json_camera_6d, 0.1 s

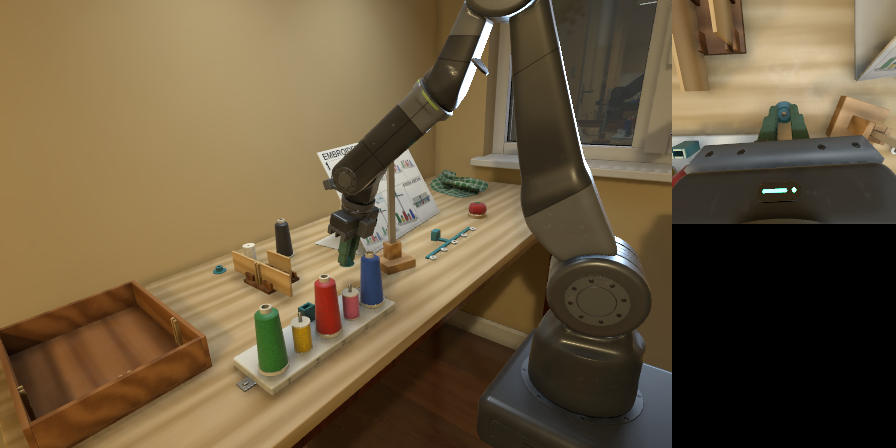R 24 74 871, -15 85 50, 66 -29 69, 16. Base. Camera 419, -7 -94 -33
{"arm": {"position": [0.024, 0.074, 0.871], "rotation": [-0.734, -0.438, 0.518, 0.662, -0.291, 0.691], "gripper": 0.016}, "base": [0.000, 0.000, 0.000]}

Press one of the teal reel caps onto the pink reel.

{"arm": {"position": [-0.006, 0.066, 0.828], "rotation": [-0.788, -0.412, 0.457, 0.592, -0.306, 0.746], "gripper": 0.001}, "base": [0.000, 0.000, 0.000]}
